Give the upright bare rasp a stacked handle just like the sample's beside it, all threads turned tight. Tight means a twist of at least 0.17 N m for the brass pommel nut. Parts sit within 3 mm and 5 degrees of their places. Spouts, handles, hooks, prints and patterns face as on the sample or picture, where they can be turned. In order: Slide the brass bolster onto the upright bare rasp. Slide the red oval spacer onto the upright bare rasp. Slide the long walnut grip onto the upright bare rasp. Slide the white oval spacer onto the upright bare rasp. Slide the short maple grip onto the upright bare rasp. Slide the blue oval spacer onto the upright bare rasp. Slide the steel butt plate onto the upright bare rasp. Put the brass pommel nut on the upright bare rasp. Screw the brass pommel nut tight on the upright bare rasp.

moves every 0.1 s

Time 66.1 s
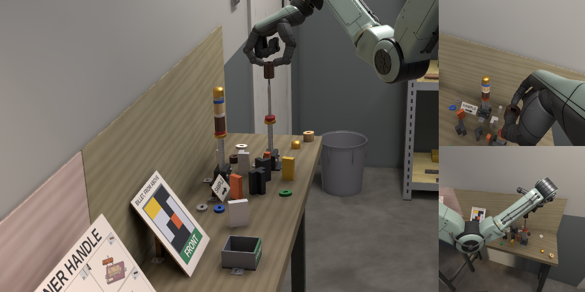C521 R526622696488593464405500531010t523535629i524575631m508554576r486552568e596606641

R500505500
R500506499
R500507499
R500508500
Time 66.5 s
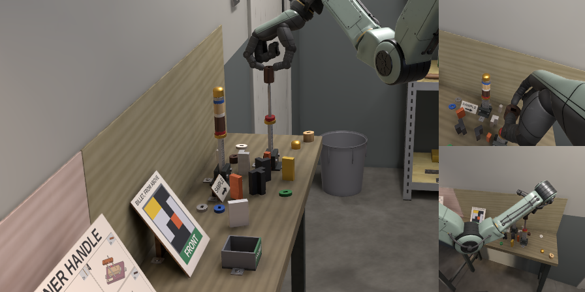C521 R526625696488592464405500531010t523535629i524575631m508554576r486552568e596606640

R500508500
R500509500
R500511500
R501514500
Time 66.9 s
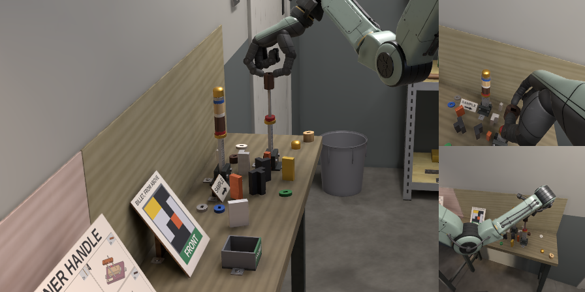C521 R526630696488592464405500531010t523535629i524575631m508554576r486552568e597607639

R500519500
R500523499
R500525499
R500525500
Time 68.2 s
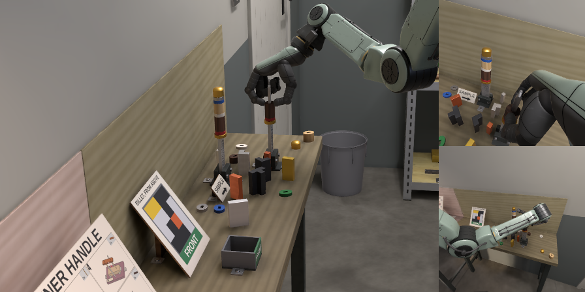C521 R526648696488593464405500531010t523535629i524575631m508554576r486552568e598609635

R500500499t500499500i500501500
hold
Rt500499500i500501500
Rt500499500i500501500
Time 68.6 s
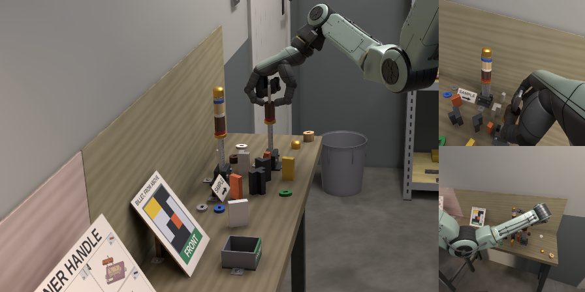C521 R526648696488593464405500531012t523534629i524577631m508554576r486552568e598610635

R500500500t500496501i500503500
Rt500492502i499508500m500499504r500499503
Rt500494500m500498508r500499506
Rt500498499i499504500m500498509r500499506
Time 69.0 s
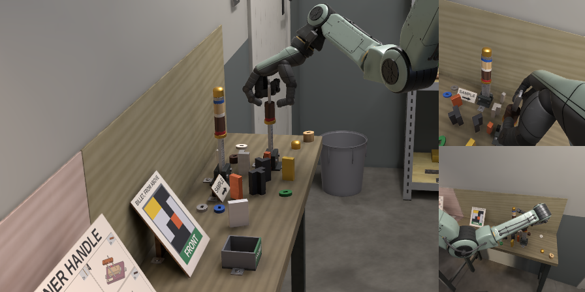C521 R526648696488593464405500531022t523527629i523584631m508553582r486551572e598610635

R500499501t499501499m500500507r500499506
R501495504500502500500m500500505r500498505
R503492508500504499500r500498504
R504496515499507499500m500500502r500499503
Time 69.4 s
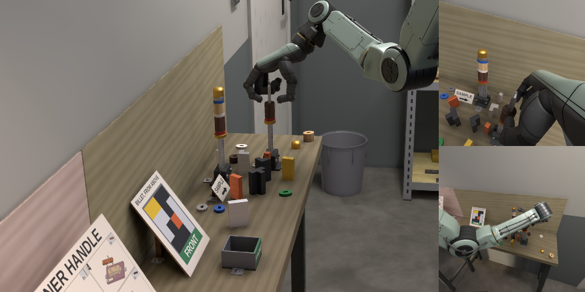C521 R526646699487593464406501535021t522528629i523585631m508552588r486548579e599609636

R505503522499510498500
R503510526499514498500
R499514526499516498500
R495515523499517498500
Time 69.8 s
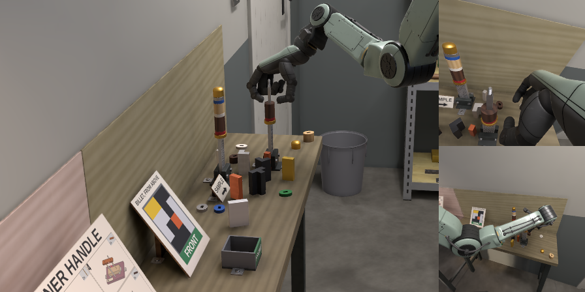C521 R527651710482592465416505554021t522528629i523585631m508552589r486548580e599608639

R492515520499518498500
R490516518500518498500
R488517516500518499500
R487517514499518499500
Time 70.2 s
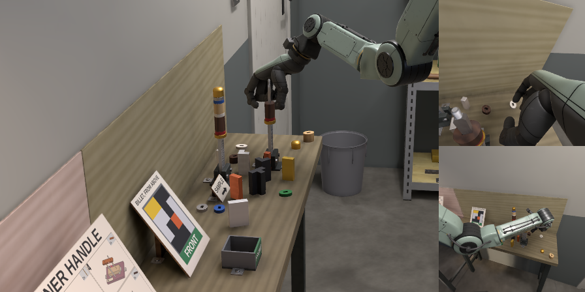C521 R522658718476592468434508575021t522528629i523585631m508552589r486548580e597607639

R487517514499518499500
R487517513500517500500
R487518512501517501500
R487519511501518502500
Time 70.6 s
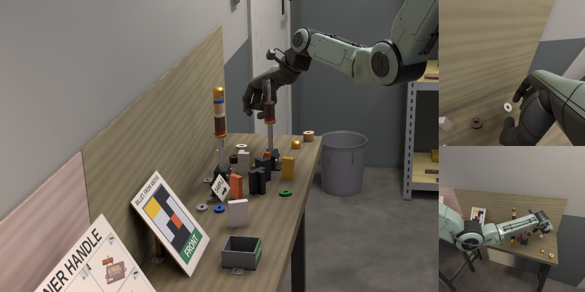C521 R516666725468591475455509589021t522528629i523585631m508552589r486548580e593606639

R488520510501518502500
R489521509502518503500
R490522508504517503500
R493522505505514503500
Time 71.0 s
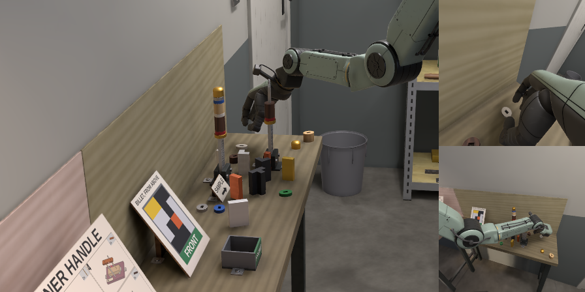C521 R512675730459590487479505598021t522528629i523585631m508552589r486548580e590606637

R494520503504511504500
R496518501503508503500
R498515500503505501500
R499509500
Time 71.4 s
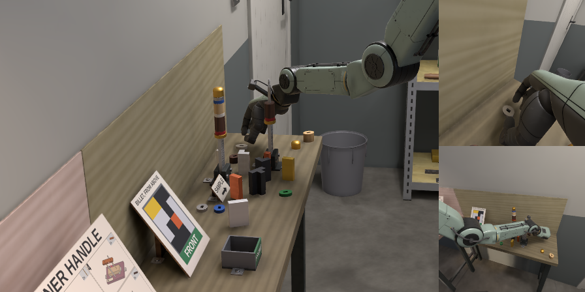C521 R510682731455589495489501599021t522528629i523585631m508552589r486548580e589606636

hold
hold
hold
R496501504
R491503508
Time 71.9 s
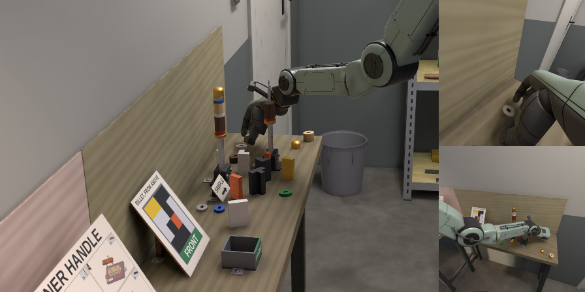C521 R510683731455589495490500599021t522528629i523585631m508552589r486548580e588605637

R491505508
R494508505
R497512502
R499515500
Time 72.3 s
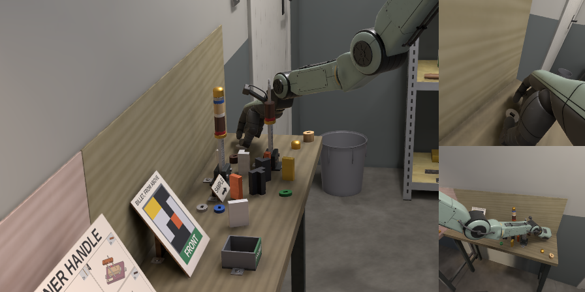C521 R507687734455589495489500599021t522528629i523585631m508552589r486548580e583600643

R500512500
R500507500
R501504500
Ri500499500
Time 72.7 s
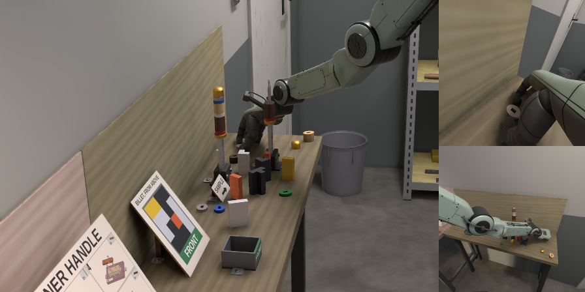C521 R507690734455589495489500599021t522528629i523584631m508552589r486548580e581597646

Rt500501500
hold
Rt500502500i500498500
Rt500505500i500495500
Ri500495500
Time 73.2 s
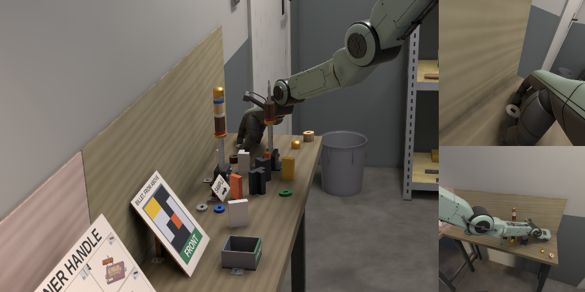C521 R507690734455589495489500599016t523531629i523580631m508552589r486548580e581597646

Ri501495500
Ri501495500
Rt499502500i500495500
Rt499503500i500495500
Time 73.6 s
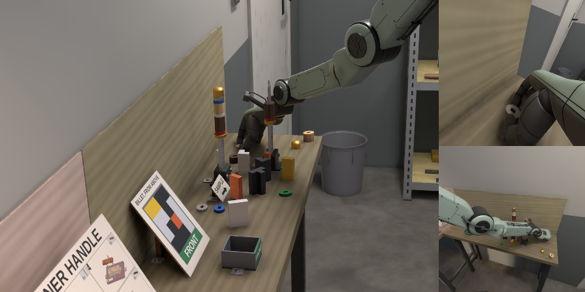C521 R507691734455589495490500599012t523533629i524576631m508552589r486548580e581597646

Rt500502499i501497498r500500499
Rt500506497i501494496m500500496r500500496
Rt501510496i502491495
Rt500507497i501492496m500500496r500500496
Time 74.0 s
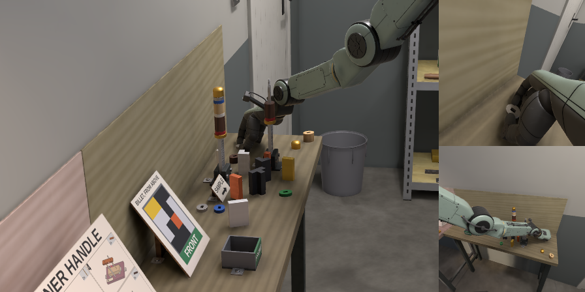C521 R507691734455589495490500599010t523535628i524575630m508553586r486549576e581597646

Rt500508497i501491496m500500496r500500497
Rt500508496m500500496r500500497
Rt500507497m500500496r500501497
Rt500506497i501492496m500500496r500501497
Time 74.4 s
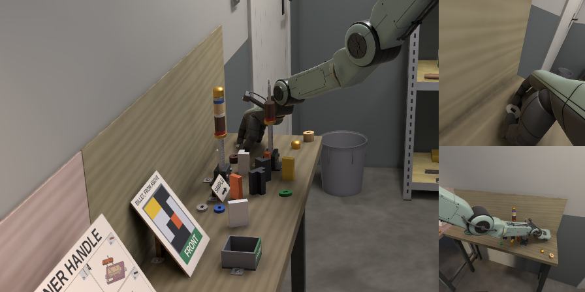C521 R507691734455589495490500599010t523535629i524575630m508553581r486549572e581597646

R499499500t500507497i502491496m500500496r500501497
R499494500t500508496i502490495r500501497
R500487499500498500500t500505497i501493497m500501498r500501497
R501478496499493500500t500502498i501496498m500501498r500501498
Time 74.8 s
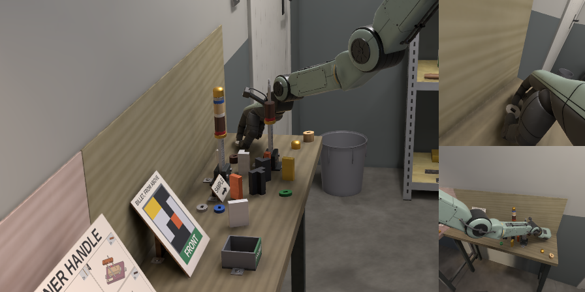C521 R507687733456589494487500599010t523535629i524575630m508553577r486551568e583599644

R502472494499489499500i501495498r500501499
R502471492499485499500
R502472491498483499500t500503498i501494497
R502472491499482499500t500504498i501493497
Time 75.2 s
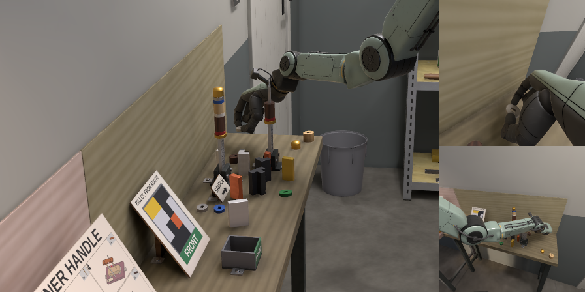C521 R508674729460590483465502594010t523535628i524575631m508554575r486551567e588603641

R503473490499482500500t500505497i501492496
R504474489499482500500t500506497i501491496
R504474489499482499500t500508496i501490495
R504474490499482499500i502490495
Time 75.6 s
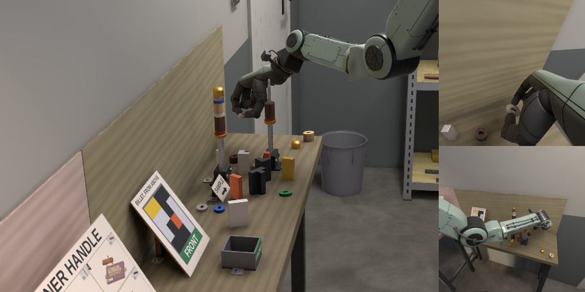C521 R509664725466590474444503583010t523535628i524575630m508554575r486551567e591603642

R503475490499481500500
R504474489499481501500
R505474489500482501500
R505474488500482500500
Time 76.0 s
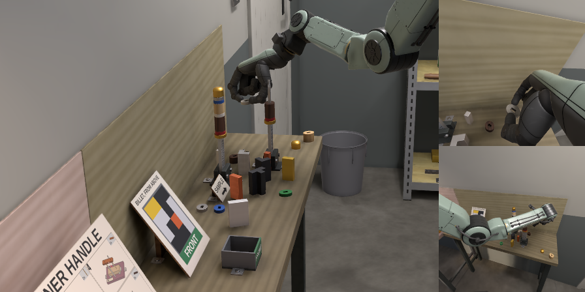C521 R512651718475590465421502562010t523535628i524575630m508554575r486551567e591601646

R506474488499482500500
R506473488499482501500
R507474488499482501500
R507474487499482500500
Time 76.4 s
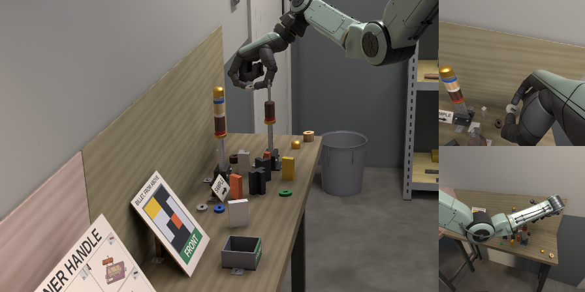C521 R515640712485590460408501538010t523535628i524575630m508554575r486551567e590598650

R508475485499482500500
R509476484498482501500
R511477482498482501500
R513480481498483501500
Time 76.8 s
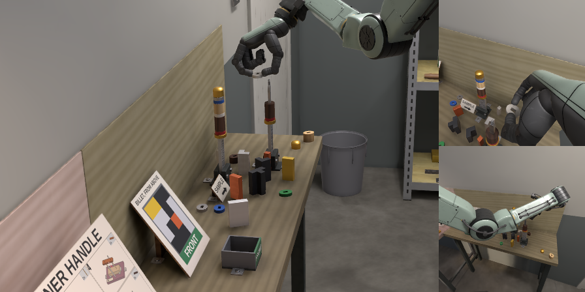C521 R520630704495590456401500512010t523535628i524575630m508554575r486551567e589595654

R514483481499484501500
R513490482499487500500
R511496485498490500500
R507503490498493500500
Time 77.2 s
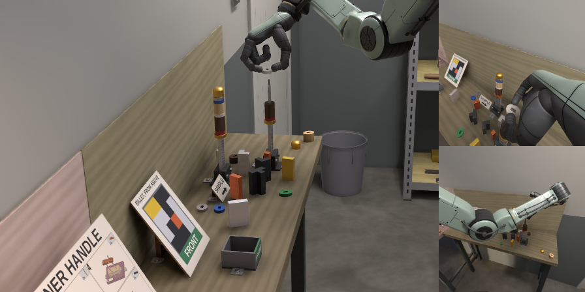C521 R525626697502589455400499494010t523535628i524575630m508554575r486551567e590595653

R504507495499496500500
R502506498t500504498i501493497
Rt500501499i501496498
hold
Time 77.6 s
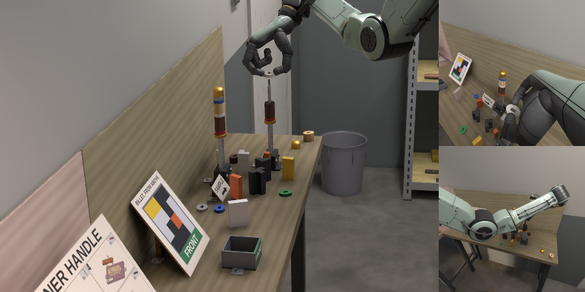C521 R526628696503589455400499492010t523535629i524575630m508554575r486551567e590596653

hold
R500501499500501498500
R499503499500502497500
R499503499
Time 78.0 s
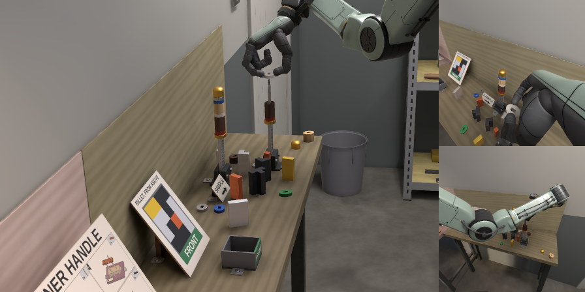C521 R526629696505589455400502494010t523535628i524575630m508554575r486551567e590596653

R500503500499501499500
R500505500
R500506500
R500507500
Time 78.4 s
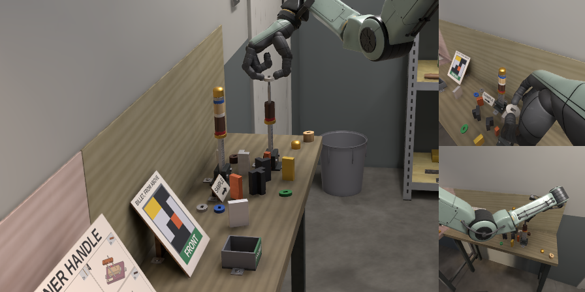C521 R526631696505588454400502494010t523535628i524575630m508554575r486551567e590596653

R500508500
R500510499
R500511499501500500500
R500513500
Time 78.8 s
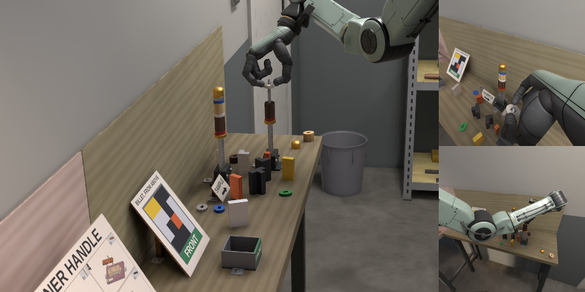C521 R526635696505589454400503494010t523535628i524575630m508554575r486551567e590597652

R500516500
R500518500
R500518500
R500516500
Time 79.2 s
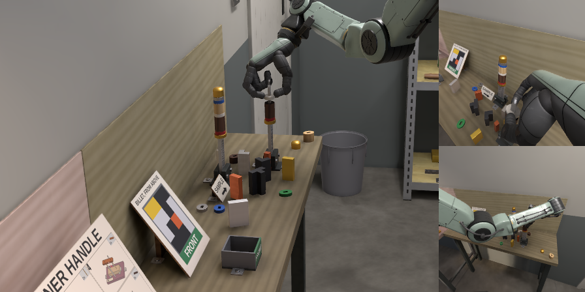C521 R526644696505589454400503494010t523535628i524575630m508554575r486551567e590597651

R500511500
R500505500
hold
hold
Ri500498499
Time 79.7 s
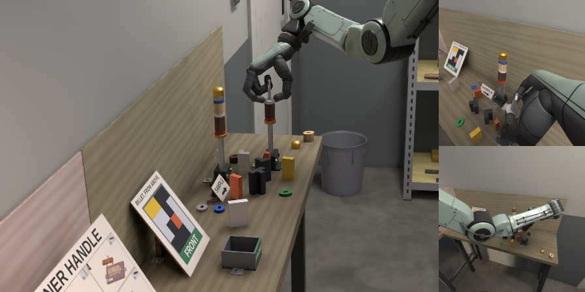C521 R526646696505589454400503494010t523535628i524575630m508554575r486551567e590597651

Rt501500500i500499500
Rt500499500i500501500
hold
Rt500498500i500501500
R500499500t500498500i500501500
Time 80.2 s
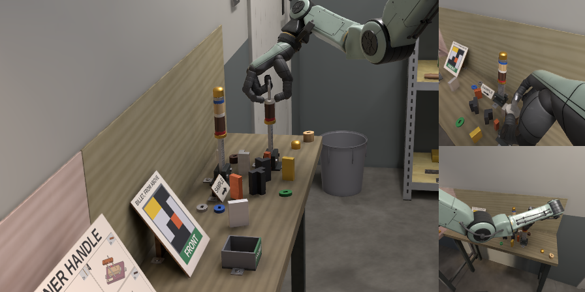C521 R526646696505589454400503494013t523533628i524577630m508554575r486551567e590597651

Rt500494500i500506500m500500501r500500501
Rt499495500i499507500m500499506r500498506
Rt499497500m500498509r500499506
Ri499502500m500498509r500499507
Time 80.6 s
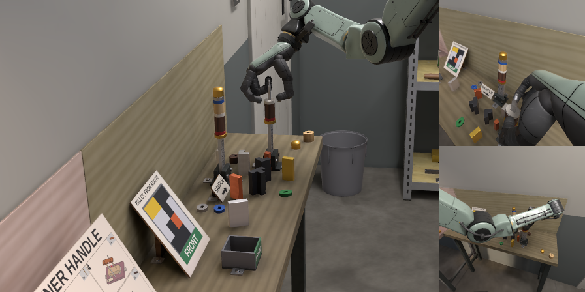C521 R526646696505589454400503494021t522528628i523584630m508552583r486550573e590597651

R500498501500501500500m500500507r500499506
R501494504500502500500m500501505r500499505
R502495509500505500500r500499503
R503501514500509500500
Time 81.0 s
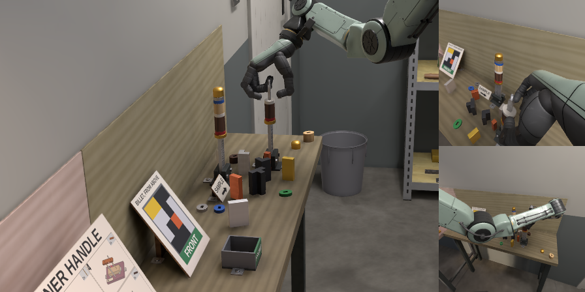C521 R526644699502589454400503500021t522528628i523584630m508552589r486548579e591597652

R506507519500513501500
R509512523501515501500
R512516524501516500500
R515517523501517500500
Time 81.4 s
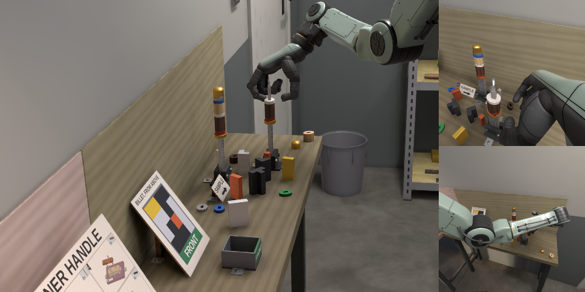C521 R530650709491589455403502523021t522528628i523584630m508552589r486548579e595598652

R517517521501517500500
R518517521502517500500
R518517520502517500500
R518517519501517500500
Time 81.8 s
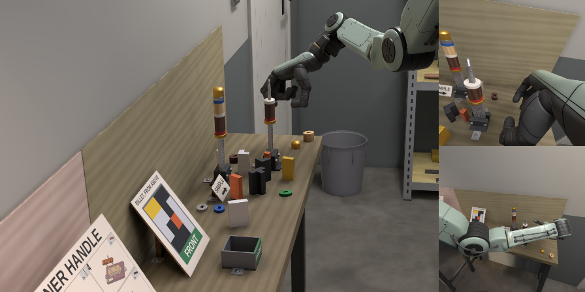C521 R538657719480589460412502548021t522528628i523584630m508552589r486548579e601602649

R519517520501518500500
R520517520502517500500
R520517519502517500500
R520518519501517500500
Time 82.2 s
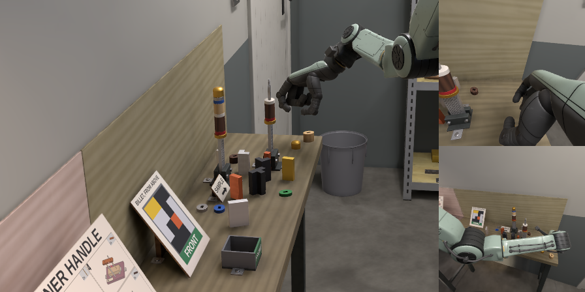C521 R546665728470590468428501569021t522528628i523584630m508552589r486548579e606605645

R520518519501517499500
R520518518501517499500
R517518517502515499500
R515517514502513499500
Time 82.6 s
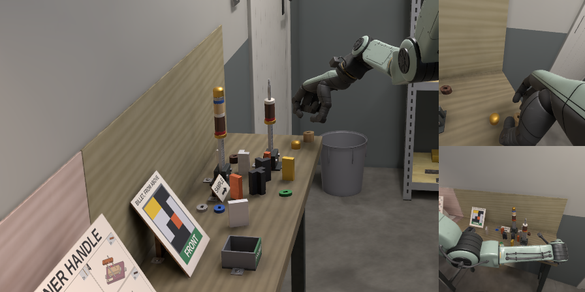C521 R554672735465590476444501583021t522528628i523584630m508552589r486548579e609607643

R512516511501510500500
R507515506501506500500
R503511503501503499500
R501505501500502499500
